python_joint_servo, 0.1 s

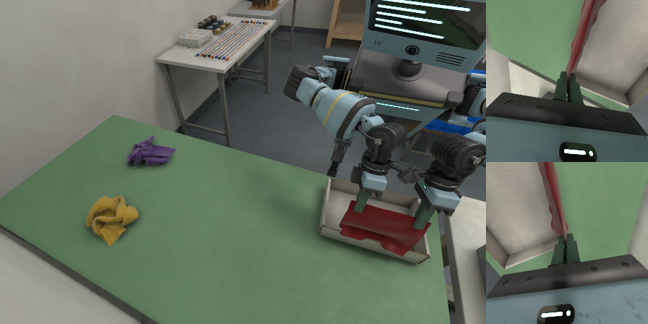R joints 146 16 -105 79 96 -76 -32, 631 -59 173, 35 2 -93, 93 7 35, 3. L joints 148 19 -107 83 96 -77 -23, 625 88 173, 35 4 -93, -93 -7 -36, 4. Torso joints 336. Base. Camera 1069 -191 751, -60 -31 -73, -41 91 -5
right.servo_j([2.543, 0.277, -1.833, 1.386, 1.677, -1.322, -0.553])
right.gripper.move(0.003)
left.servo_j([2.578, 0.326, -1.876, 1.449, 1.675, -1.339, -0.402])
left.gripper.move(0.004)
torso.move(0.336)
base.move(0.000, 0.000, 0.000)

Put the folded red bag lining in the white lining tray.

right.servo_j([2.514, 0.302, -1.859, 1.471, 1.613, -1.267, -0.479])
right.gripper.move(0.000)
left.servo_j([2.549, 0.344, -1.902, 1.527, 1.608, -1.290, -0.327])
left.gripper.move(0.000)
